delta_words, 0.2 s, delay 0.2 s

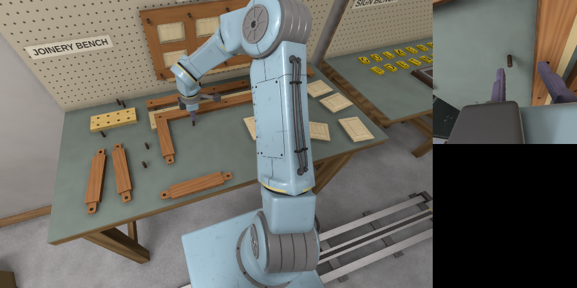R -89 574 551, 0 100 -1, -32 0 95, 51. Base. Camera 634, 0 80 59, 100 0 0

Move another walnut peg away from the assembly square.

R down 24 away 3 tipaway 1 tipright 1 close 30
